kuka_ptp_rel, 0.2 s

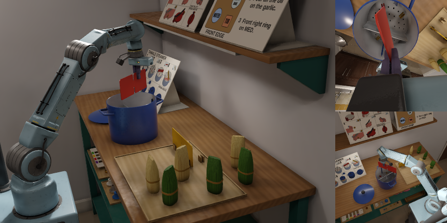R joints -27 37 17 56 -44 108 -35, 550 336 278, 0 0 -100, 66 -75 0, 1. Torso joints 481. Camera 129 -1221 706, 31 88 -35, 93 -35 -5

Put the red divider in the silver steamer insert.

PTP_REL {A1 -1.49, A2 0.46, A3 0.02, A4 -0.05, A5 0.21, A6 -0.56, A7 2.55}
GRIP(0.0)
